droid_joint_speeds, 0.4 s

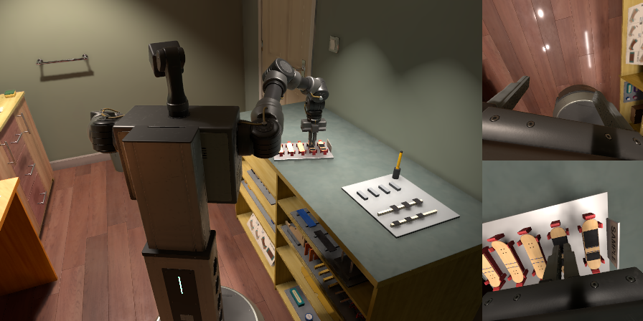R joints 107 2 128 75 57 26 4, 590 -465 896, 0 0 -100, 13 -99 0, 6. L joints 74 36 -94 79 -74 -10 132, 551 313 733, 0 0 -100, 0 -100 0, 110. Torso joints 695. Camera -863 -307 1650, 85 11 -51, 11 -99 -4

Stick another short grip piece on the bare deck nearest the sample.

[0.12, -0.03, -0.33, 0.60, 0.14, -0.23, -0.59, 0.71, 0.00, -0.01, 0.00, -0.01, 0.00, 0.00, 0.00, 0.00, 0.000]
